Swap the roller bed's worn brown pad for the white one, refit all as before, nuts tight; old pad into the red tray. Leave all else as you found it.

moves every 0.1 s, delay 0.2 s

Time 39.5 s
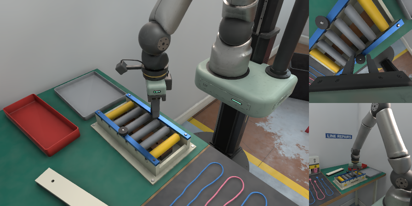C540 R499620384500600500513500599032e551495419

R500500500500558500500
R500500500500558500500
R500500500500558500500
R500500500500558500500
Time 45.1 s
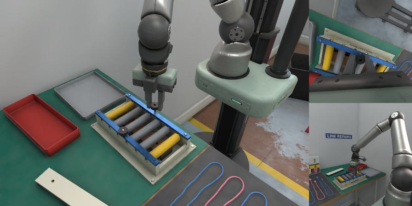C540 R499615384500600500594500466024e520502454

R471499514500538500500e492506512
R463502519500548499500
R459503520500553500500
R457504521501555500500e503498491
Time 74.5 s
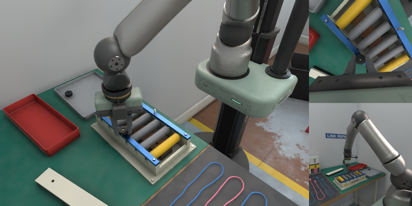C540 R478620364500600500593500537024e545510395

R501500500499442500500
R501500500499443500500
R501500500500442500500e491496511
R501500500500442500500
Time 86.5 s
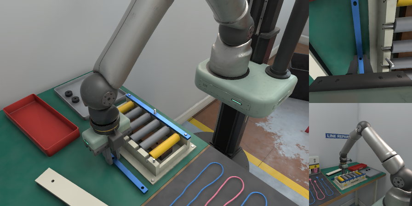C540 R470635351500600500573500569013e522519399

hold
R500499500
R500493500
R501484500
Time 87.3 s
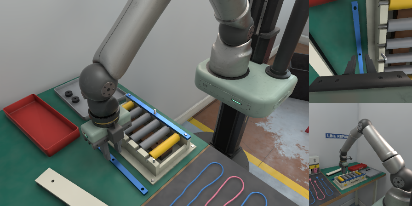C540 R472624352500600500573500569024e526513403

R527471531
R533483538
R535493542
R535499542
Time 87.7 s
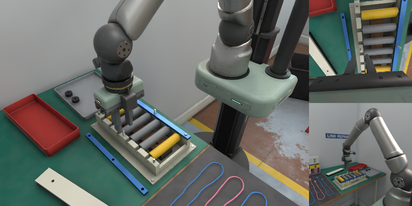C540 R483611365500600500573500569024e538500416

R531504536
R524506529
R516507520
R510506512
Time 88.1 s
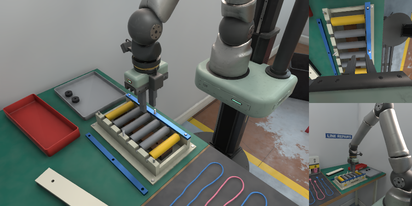C540 R497612381500600500573501569024e548493427

R504504505
hold
hold
hold
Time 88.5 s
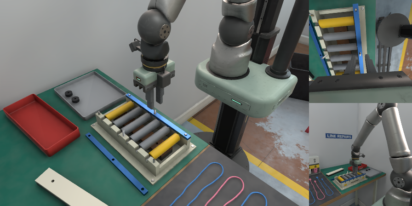C540 R499613384500600500573500569024e549493428

R500512500
R500522499
R500522499
R500517500
R500509500
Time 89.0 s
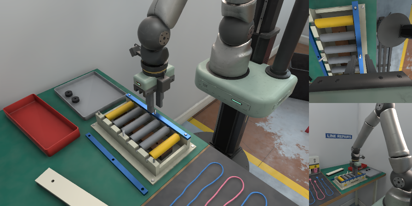C540 R499619384500600500573500569024e546495424

R500503500500499500476
hold
hold
hold
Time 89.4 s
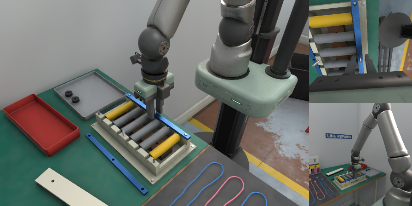C540 R499623384500600500572500569013e544496423

R500499500
R500493500
R500485500
R500479500
R498479499
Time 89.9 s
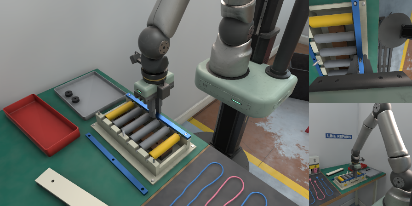C540 R499621384500600500572500569013e546495425

R491486496500496500500
R480495490500491500500
R465500482500485500500
R453500476500480500500
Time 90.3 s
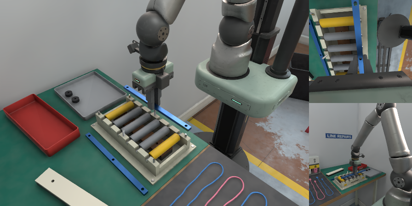C540 R496613383500600500569500573013e546494426

R447500473500477500500
R447500473500476500500e461523483
R446500473500476501500e460526486
R446500473499476501500e461530485
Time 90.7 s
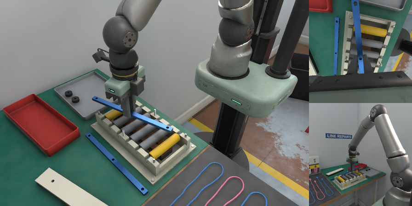C540 R475613373501600500543499590013e530503417

R447501472499477500500
R446501472499477500500
R446505472500476501500
R447512473500477501500
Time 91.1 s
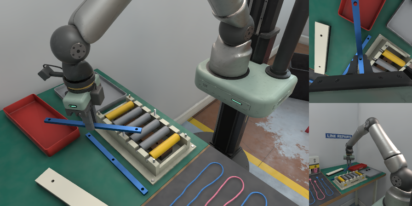C540 R451614361501600500507500600013e513519410

R453522475499479501500
R458530479499482501500
R471528484500487501500
R484523491500493501500
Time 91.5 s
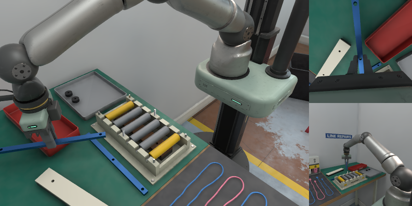C540 R429621350501600500473500596013e497546402

R494511496
R498504499500499500500
hold
hold
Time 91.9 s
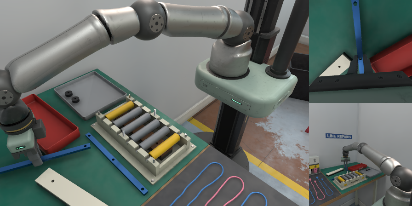C540 R422629347500600500464500593013e494557400

R500507499
R500515499
R500516500
R500511500
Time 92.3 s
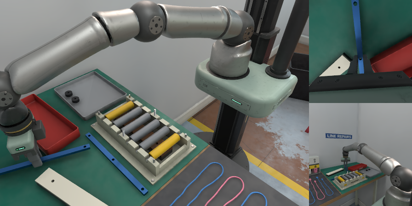C540 R422632347500600500464500593013e494559400

R500506500
R500502500499500500511
hold
hold
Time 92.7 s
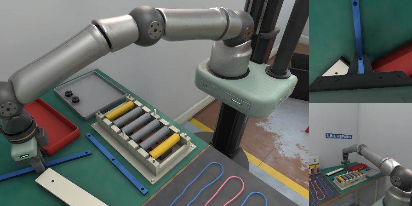C540 R422635347500600500464500593013e493560400

hold
R500499500
R500493500
R501484500
R505472500500499500500
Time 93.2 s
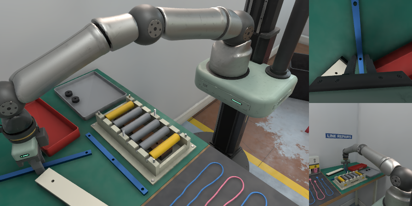C540 R422635347500600500464500593024e494559400

R512464501501498500506
R528467503500496500500
R543477506500494500500
R554487507500493500500
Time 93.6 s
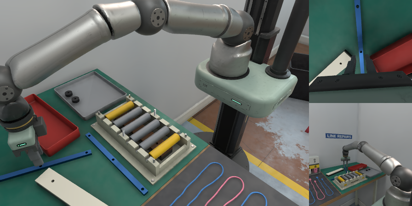C540 R426622347500600500462500592030e498544402

R559497507500493500500
R560501508501492499500
R560502509501492499500
R560502508500492499500
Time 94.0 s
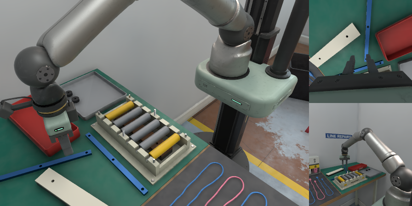C540 R451618349499600499452500588030e512521408

R560502508500492499500e526473513
R560502508501492499500e526476511
R560501507501492500500e527479509
R558501507500492500500
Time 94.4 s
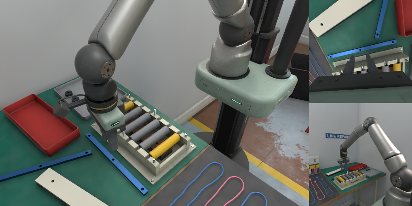C540 R477619353500600499441500581030e525508413

R552501507500493499500
R538500505500495499500
R524500502500497500500
R511501502
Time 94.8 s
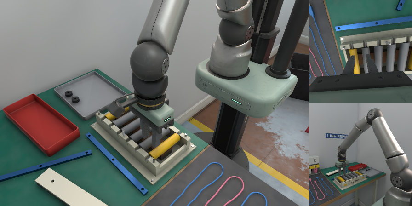C540 R502619355500600500433500574030e536501416

hold
hold
hold
R500510500
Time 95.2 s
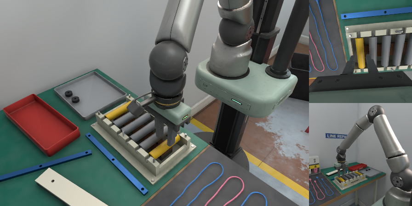C540 R506619356499600500431500573030e537500416

R500520500501499499500
R499521499
R499516500500500500500
R500509500
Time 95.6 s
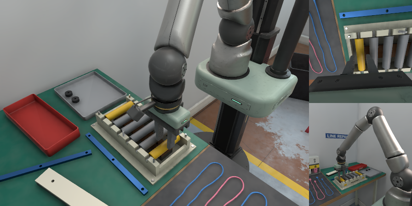C540 R506625356500600501431500572030e534503413

R501503500500500500470
hold
hold
hold
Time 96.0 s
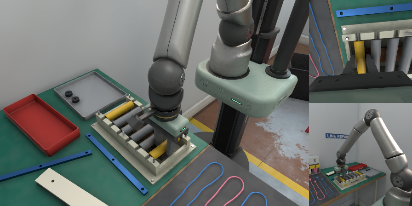C540 R506628356500600500431500572023e533504412

R499498500
R499492500
R500485500
R501480500
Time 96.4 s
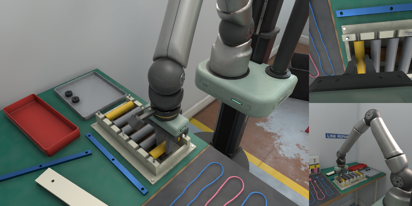C540 R506627356500600500431500572023e534504413

R499479499500501500500
R492486497500507500500
R482495493500514500500
R468500486500526500500
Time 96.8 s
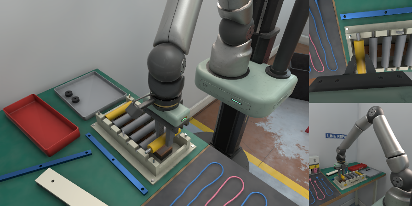C540 R504619355500600500434500575023e536501416

R455500480500537500500
R448501477500542500500
R446503477500544501500
R447512477500543501500
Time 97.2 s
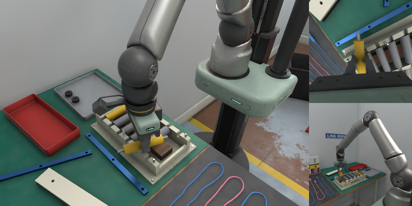C540 R486619347501600501480500598023e529509407

R451521478499539501500
R463522484499530501500
R477517491500519501500
R490509496500509500500
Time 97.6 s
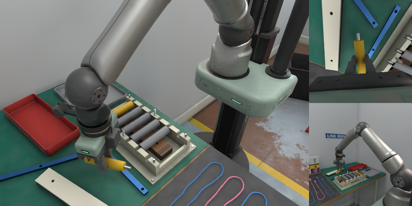C540 R465626339500600500537500593023e520524396

hold
R500500500
hold
R500501500
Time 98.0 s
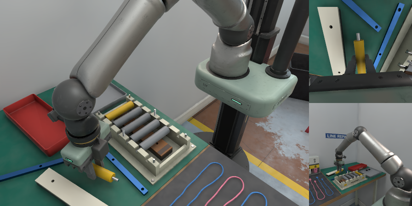C540 R462628338500600500545500589023e518527394

R500507500
R500514500
R500515500
R501511500
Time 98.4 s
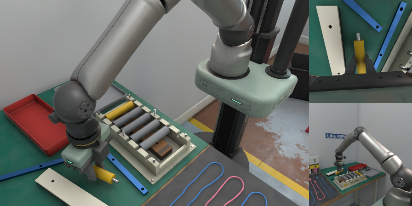C540 R462632338501600500544499590023e518528393

R501506500
R500502500500500501510
R499500500500500501507
hold
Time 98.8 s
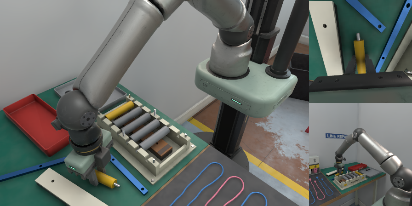C540 R462635338500600500544500590033e517529392

R500496500
R500489500
R500480500
R501473501500499499500
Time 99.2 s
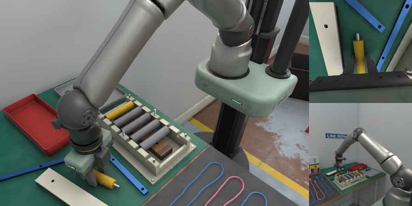C540 R462632338500600500544500590030e518528393

R506472504500494500500
R514475510500486500500
R527483518500475500500
R537492527500464500500
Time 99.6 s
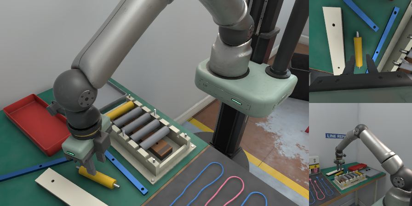C540 R466621340500600500534500594030e522521397

R545497532500457499500e514469533
R547499534500454499500
R545500533500455500500
R541500529501460500500
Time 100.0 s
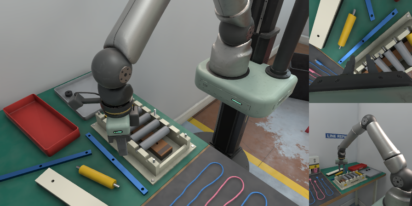C540 R484619353500600499473501596030e529507411

R530500521501471500500
R518500513500482499500
R508500506500492499500
hold
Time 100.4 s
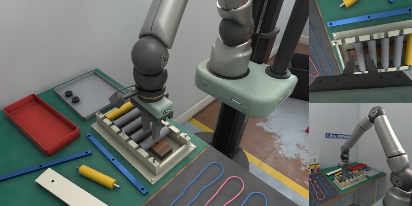C540 R498619363500600500432500573030e535500420

hold
R500500500
R500502500
R500511500
R500520500
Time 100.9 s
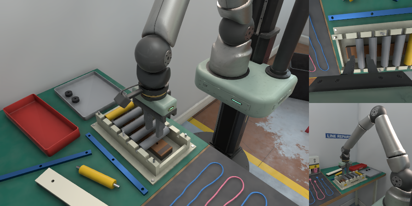C540 R499619363500600500431500572030e535500420

R500521500
R500516500
R500509501
R500502501501500500470
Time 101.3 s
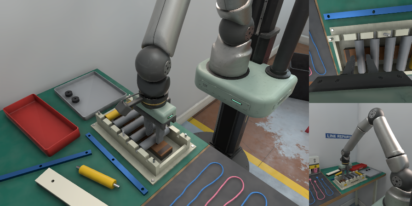C540 R499627363500600500431500572030e532503416

R500500500
R500500499500500500500
R500500500
hold
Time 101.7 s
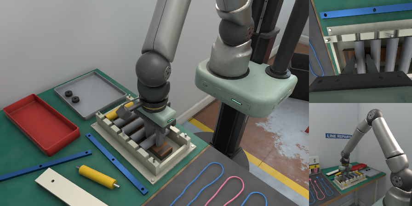C540 R499628363500600500431500573030e531503415

hold
R500499500
R500495500
R500489500
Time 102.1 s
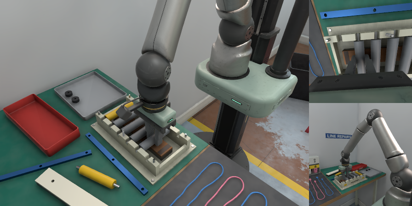C540 R499628363500600500431500573023e531503416

R500480500
R498473501
R491473505500504500500
R482478509500509500500
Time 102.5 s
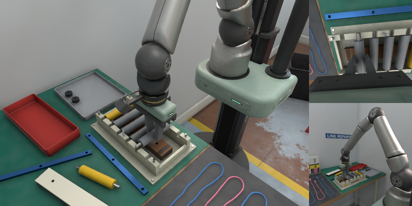C540 R499620363500600500431500573023e535500419

R467487518500516500500
R455494525500523500500
R448498528500526500500
R447500529500526500500
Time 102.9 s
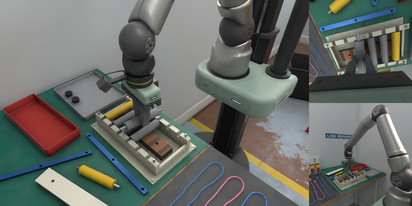C540 R485613371500600500450500587023e534499423

R447502529500526500500
R447504529500526501500
R447507529500526501500
R447510529500526500500e470519502
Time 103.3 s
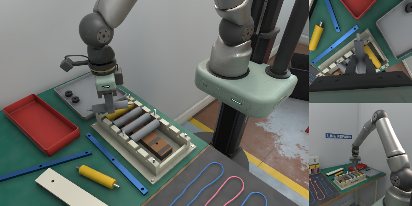C540 R461614384500600500489500599023e524504424

R447514529500526500500e467523502
R447518529500526501500e467526500
R448519528501526501500e467529500
R448518528500527501500
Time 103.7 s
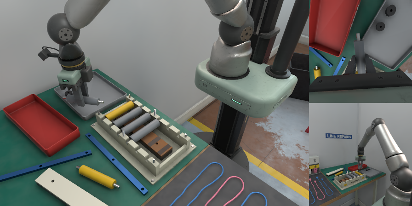C540 R438620398501600500529500596023e510514425

R449515528500526501500
R451512527500524501500
R463508520500518500500
R477505513500511500500
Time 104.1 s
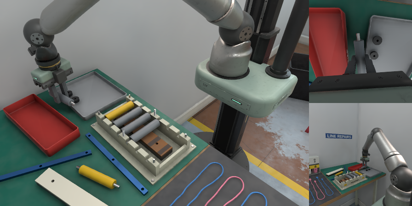C540 R415627411500600500565500576023e495529427

R489502506500505501500
hold
R500499499
R500499500500500500500
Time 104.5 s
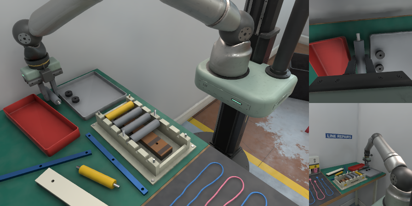C540 R409629414500600500572500569023e491535428

R500501500
R500507500
R500514500
R500515500
R500511500
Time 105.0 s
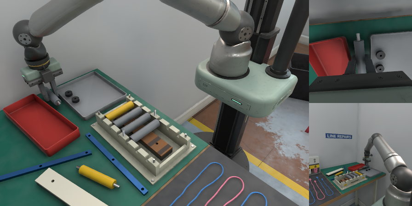C540 R409631414500600500572500569023e491536428

R500506500
R500502500500500500510
R500500500500500500507
hold
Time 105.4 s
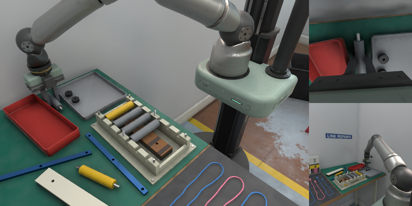C540 R409635414500600500572500569023e490538427

hold
hold
R501497500
R500494500
